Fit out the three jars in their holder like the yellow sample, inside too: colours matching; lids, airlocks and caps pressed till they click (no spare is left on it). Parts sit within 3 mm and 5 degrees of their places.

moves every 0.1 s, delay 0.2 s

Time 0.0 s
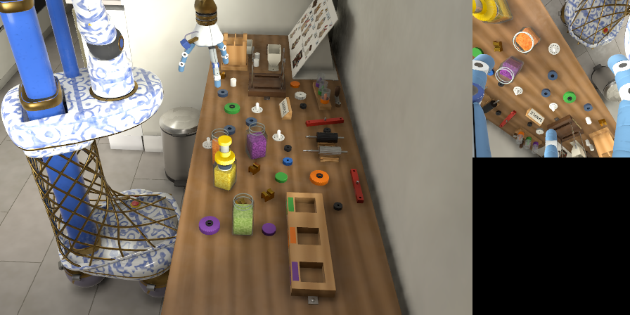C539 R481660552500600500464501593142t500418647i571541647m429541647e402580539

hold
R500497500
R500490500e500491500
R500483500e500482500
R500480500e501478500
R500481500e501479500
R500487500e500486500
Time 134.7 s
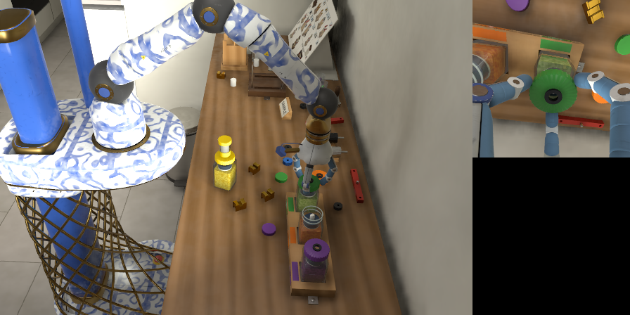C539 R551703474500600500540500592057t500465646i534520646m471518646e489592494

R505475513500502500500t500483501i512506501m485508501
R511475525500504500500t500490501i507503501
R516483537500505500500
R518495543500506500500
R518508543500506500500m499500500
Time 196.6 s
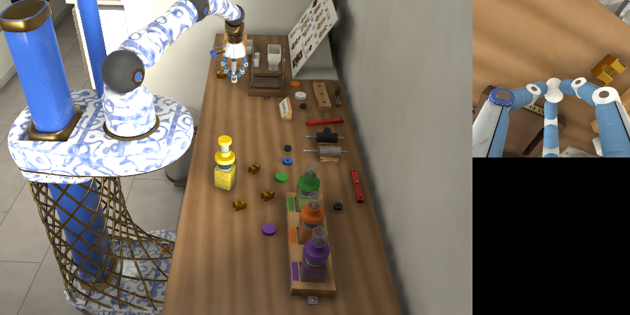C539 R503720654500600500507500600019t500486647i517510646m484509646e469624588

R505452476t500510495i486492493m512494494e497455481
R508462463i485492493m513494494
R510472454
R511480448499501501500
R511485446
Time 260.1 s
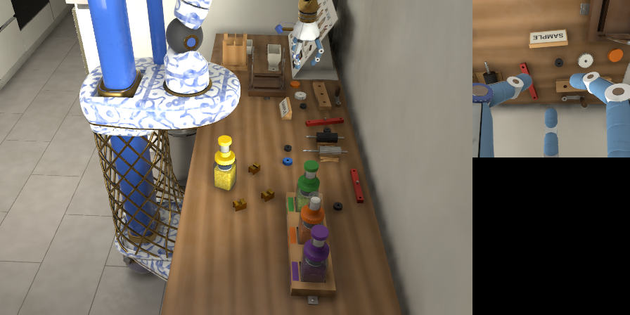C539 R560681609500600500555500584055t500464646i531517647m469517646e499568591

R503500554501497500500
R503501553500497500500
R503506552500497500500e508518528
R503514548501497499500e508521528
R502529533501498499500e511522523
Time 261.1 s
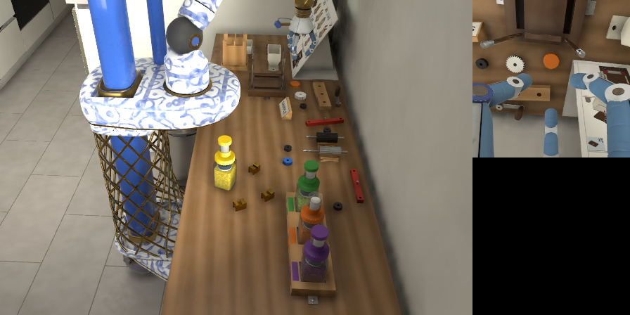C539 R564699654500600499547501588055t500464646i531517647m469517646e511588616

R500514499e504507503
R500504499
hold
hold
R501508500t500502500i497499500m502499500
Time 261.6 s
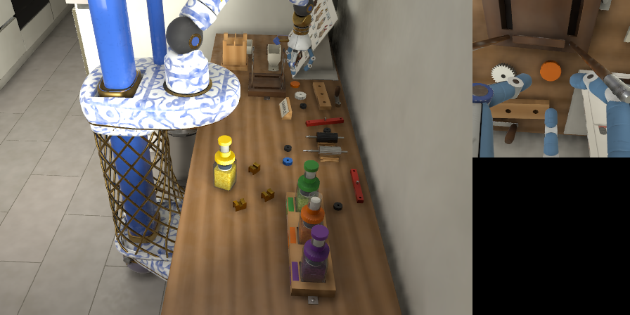C539 R564713654500600500547500588055t500464646i531517647m469517646e515595620

R501516499t500504500m503498500
R501521499t500499500i499500500m501500500
R501522500t500510497i486492495m514492495
R500521500t500501500i499499500m501499500
R500519499t500508498i489494496m510494496
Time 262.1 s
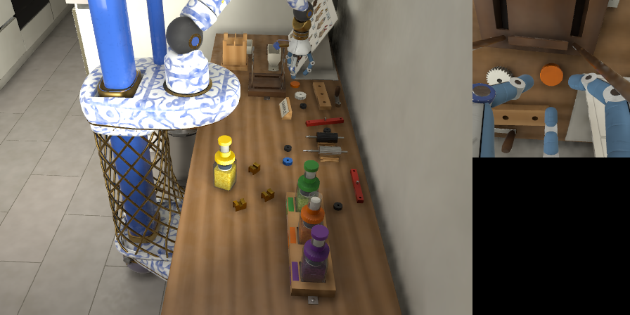C539 R565720653500600500547500588050t500466646i528516647m472516646e518600621

R500515499t500497502i506503502m495503502
R500513500i505503502
R500507500
hold
hold
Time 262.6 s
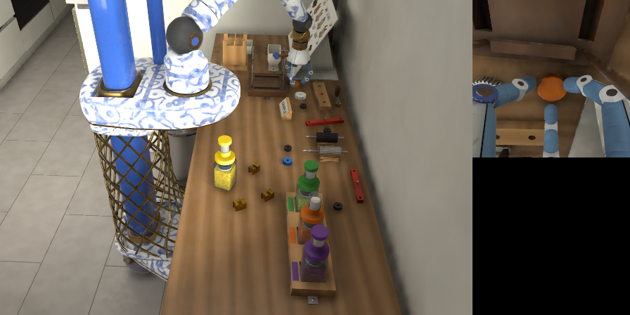C539 R565729653500600500547500588044t500469646i526515646m474515646e520605623

R500500500t500503500i497498500m502499500
R500501500t500505500i495497500m504498500
R500501500t500505500
Rt500505500i495497500m504498500
Rt500505500i495497500m504498500
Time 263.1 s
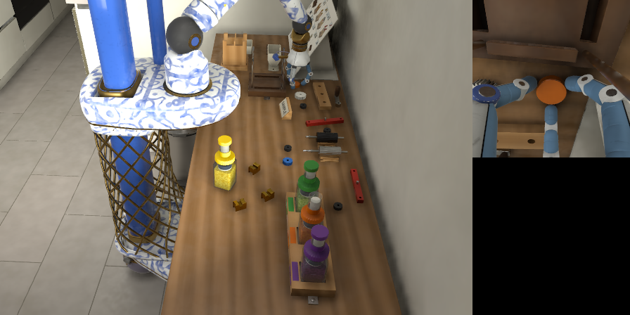C539 R565729653500600500547500588040t500472647i524514647m475514646e520605623

Rt500500499i500500499
Rt500503499i495497498m503498499
Rt500508497i490494496m508495497
Rt500512495i485491493m512493494
Rt500512495i485491493m513493494
R500498500
R500488500t500511496
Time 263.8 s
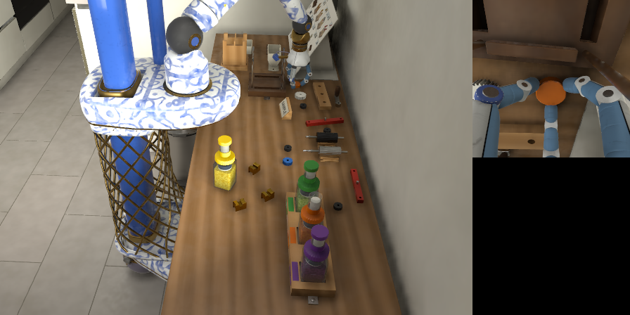C539 R565729653500600500547500588034t500475646i521513647m478512646e520605623

R499476500t500507498i490492496m508495497
R499461499
R500450499
R500445499t500509497m509496496
R499446495t500510496i488492494m511495495
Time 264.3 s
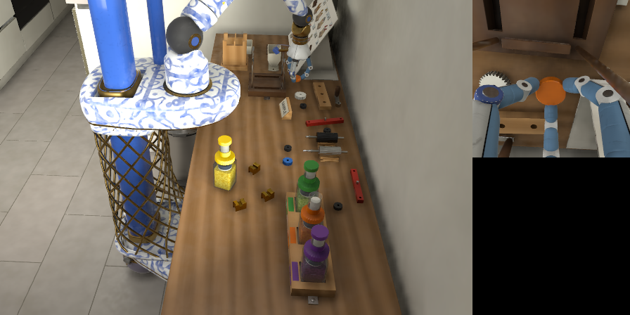C539 R565719653500600500547500588034t500475647i521512647m479512646e517598621

R499454481t500512496i487491494m512494495
R498464466t500512495i486491493
R497478454m512493495
R497490447e491481475
R498496444t500511496i486490493
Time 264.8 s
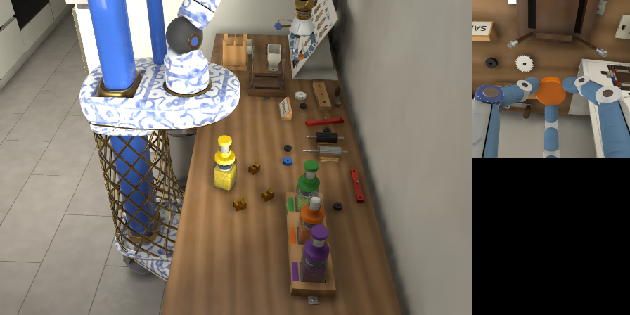C539 R564693646501600500547499588033t500475647i521512647m479512646e509582610

R497496444
R497495444
R497495444
R497496444
R497496444
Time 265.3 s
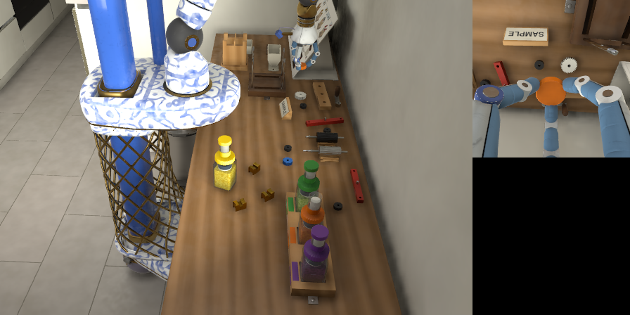C539 R562689613500600501547499588033t500475646i521512647m479512646e504571592

R497495444
R497495445
R496495445
R496495444
R497495444
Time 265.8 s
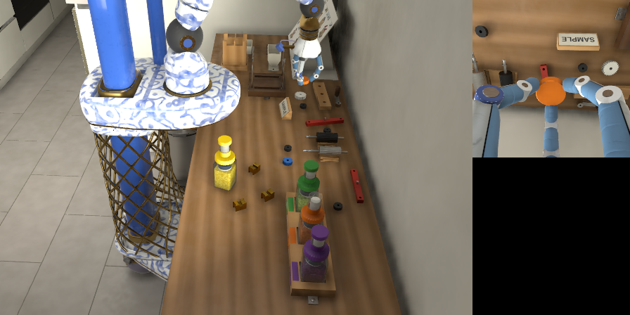C539 R559687586500600501547499589033t500475646i521512647m479512646e501568582

R497495444
R497495445
R497495444
R497496444499501500500e504502485
R497496445e505504485
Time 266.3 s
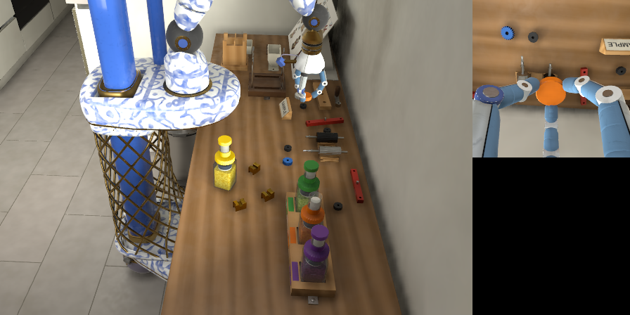C539 R557684552500600501547499589033t500475646i521512647m479512646e499567569

R497495445e506505482
R496495444e506506480
R497495444
R497495444
R497495444
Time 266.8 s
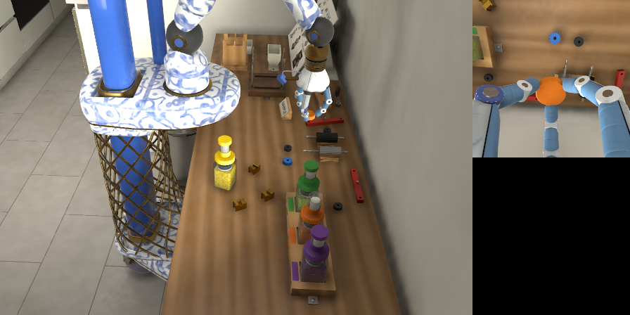C539 R554682522500600501547500588033t500475646i521512647m479512646e502570558

R496495445
R496496445
R497496445i487489493
R497496444
R497497444
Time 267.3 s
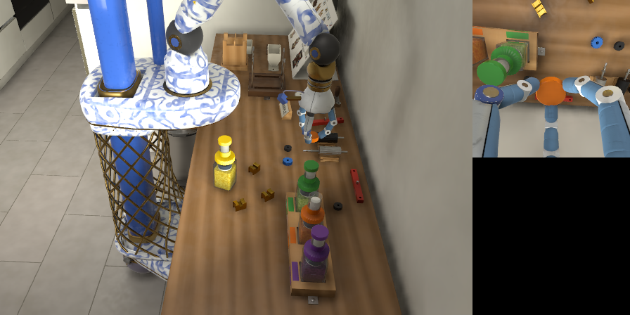C539 R552680495500600501547499588033t500475646i521512647m479512646e505575547

R496498444
R497498445
R497498445
R497500448
R498505462
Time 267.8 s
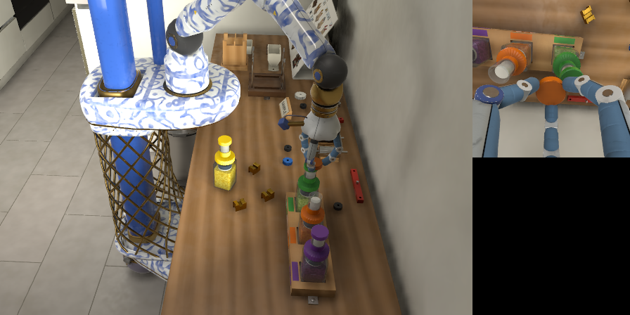C539 R549678461499600501547499588033t500475647i522512647m479512646e509592524

R499509477
R500506490
R500502497
hold
hold
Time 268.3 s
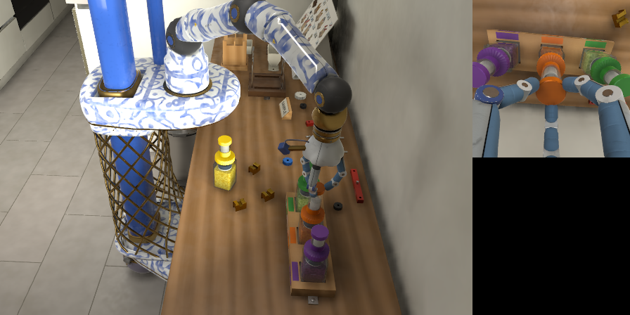C539 R548680446500600501547500588033t500475647i522512647m479512646e509602516

R501506501
R501511501i486490493m511492495e505503502
R500514501
R500513501
R500508500
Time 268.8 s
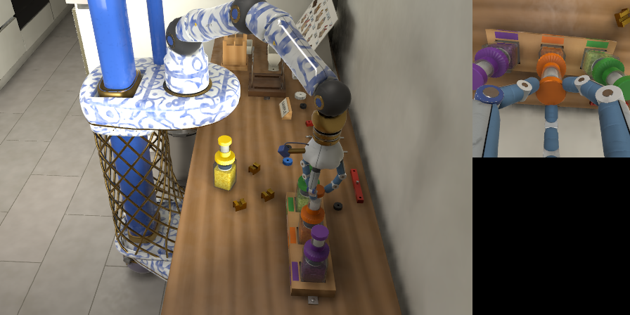C539 R548684447500600500548500588033t500475647i522512647m479512646e510603516

hold
R500500500
hold
Rt500516493i481487490m516490492
R500500500t500529484i466479475m531482478
R500501500t500541471i454473454m544475458
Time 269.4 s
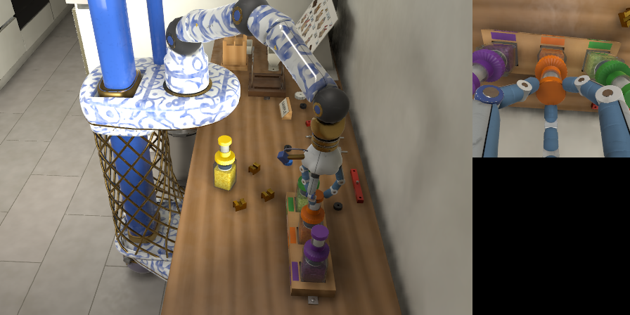C539 R548687447500600500548500588033t500475647i521512647m479512646e511604516

Rt500542470i454472452m544474457
R500502500t500537476i457473460m539477466
R500506500t500532482i462475469m534479474
R500510500t500530483i463476471m533480476
R500514500t500534479i460474465m537478470
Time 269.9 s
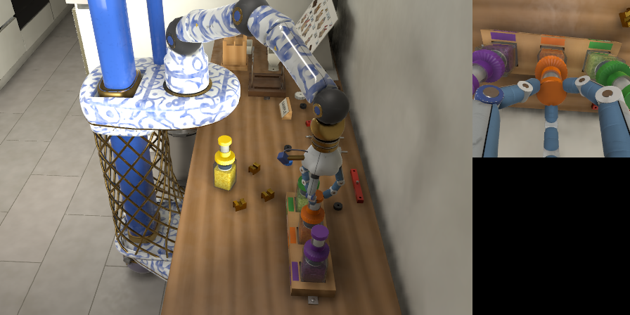C539 R548687447500600500548500588031t500476646i521512646m480511645e511604516

R500518500t500538475i457472459m541476464
R500518500t500541471i453473453m544475457
R500516500i454473454
R501510500i454472455m544475458
R501504501
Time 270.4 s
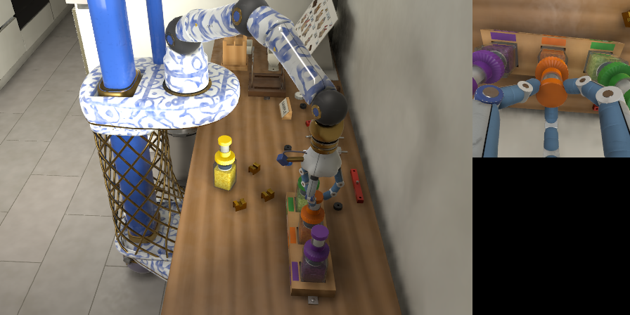C539 R548689446500600499547501588031t500477645i520513645m480512644e511604516

R500498500
R500494500
R500494500
Rt500536476i457473460m541476463
R500497500t500539472i454471453m544474456
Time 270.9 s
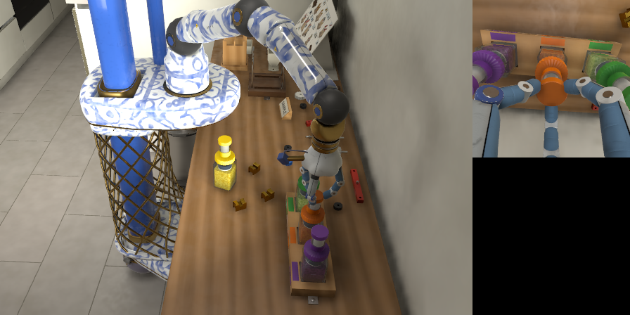C539 R548687447500600500547500588031t500477645i520514646m480512645e510604516

hold
hold
R500501500
R500504500
R500504500
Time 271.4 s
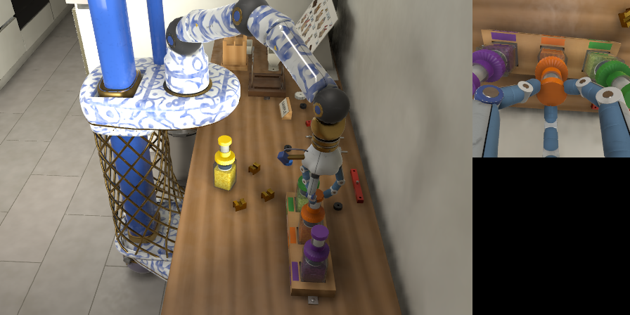C539 R548687446500600500547500588031t500477645i519514646m480511645e510604516

hold
Rt500536477i458472461m542478464
Rt500531482i463475469m537480472
Rt500524488i469479479m530484481
Rt500509497i488492495m511494495
Rt500500499i499500500m500499500
Rt500499500i500501500m499500500
Rt500499500i501501500
R500500500t500499500m499501500
R500497500t500495500i505503500m496503500
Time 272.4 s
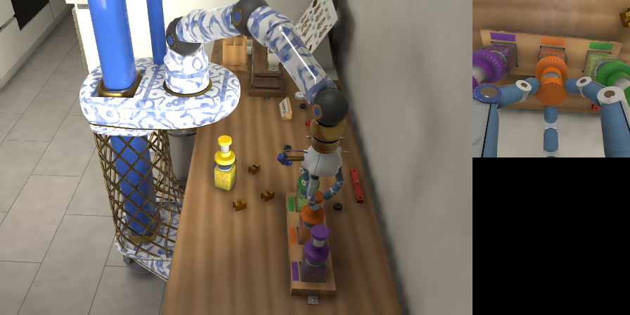C539 R548688446500600500548500588036t500474646i522515647m477512646e511604516

R500488501t500487500i512505499m489507500
R499477502t500482501i516507500m486509501
R494469509t500481501i517508500m484510501
R488466517t500486500i514507500m486508500
R481472526t500492500
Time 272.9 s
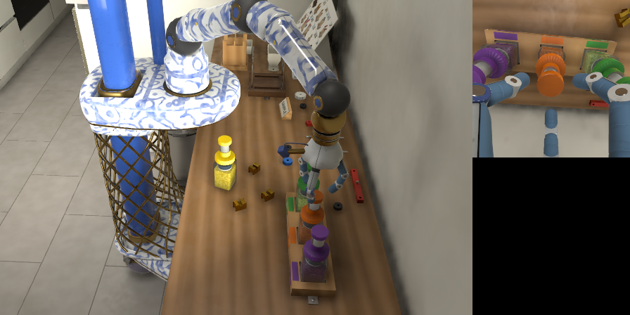C539 R548681447500600500547500588065t500458647i535521647m466519646e510602517

R477480533m495503500
R475485536
R475486535
R479488530
R484491523
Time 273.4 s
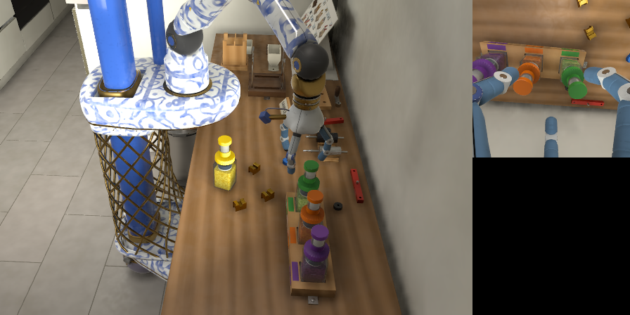C539 R537669463501600499547500588089t500448647i546527646m455526647e502581530

R492495513
hold
R500500500
hold
hold
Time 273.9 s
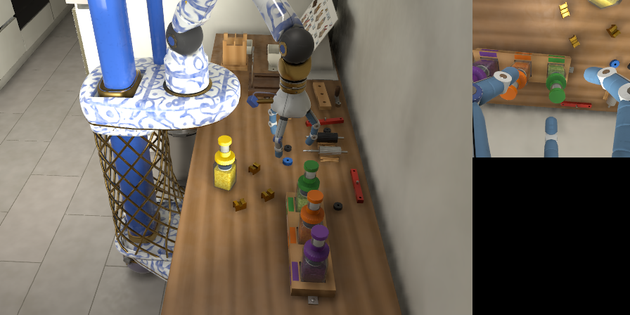C539 R532666471500600500547500588090t500448647i546527646m454526647e496573539

hold
hold
hold
hold
hold
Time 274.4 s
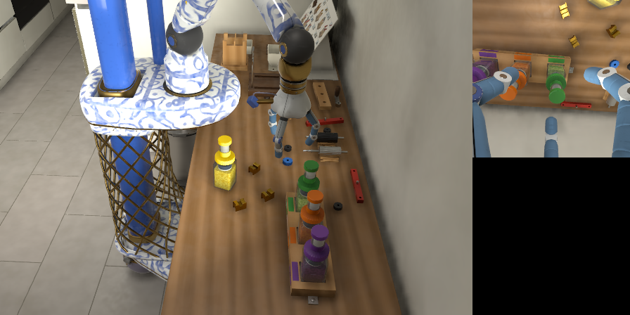C539 R531666471500600500547500588090t500448647i546527646m454526647e496573539

hold
hold
hold
hold
hold
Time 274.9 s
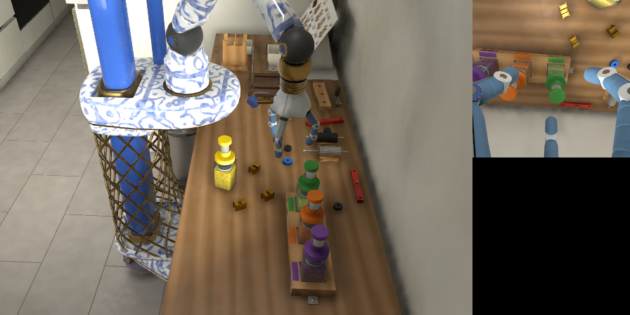C539 R531666471500600500547500588090t500448647i546527646m454526647e496573539

done
